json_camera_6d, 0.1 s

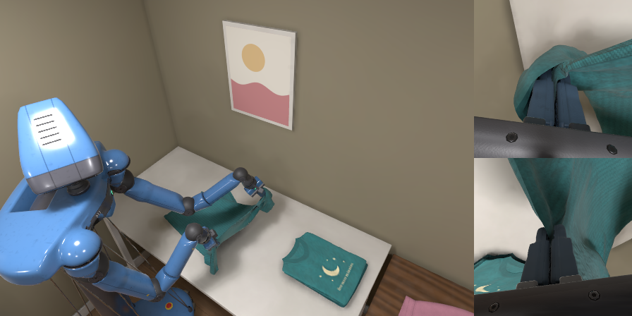R -100 401 1538, 35 42 84, -51 -66 55, 6. L 146 199 1751, 57 52 64, -70 71 5, 7. Base. Camera 2286, -8 -77 -64
{"right": {"position": [-0.100, 0.401, 1.538], "rotation": [-0.785, 0.619, 0.017, -0.510, -0.663, 0.548], "gripper": 0.006}, "left": {"position": [0.146, 0.199, 1.751], "rotation": [0.427, 0.474, -0.770, -0.700, 0.712, 0.050], "gripper": 0.007}, "base": [0.000, 0.000, 0.000]}

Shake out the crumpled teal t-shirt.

{"right": {"position": [-0.101, 0.402, 1.538], "rotation": [-0.785, 0.619, 0.018, -0.510, -0.663, 0.548], "gripper": 0.000}, "left": {"position": [0.146, 0.199, 1.751], "rotation": [0.427, 0.474, -0.770, -0.699, 0.713, 0.052], "gripper": 0.000}, "base": [0.000, 0.000, 0.000]}
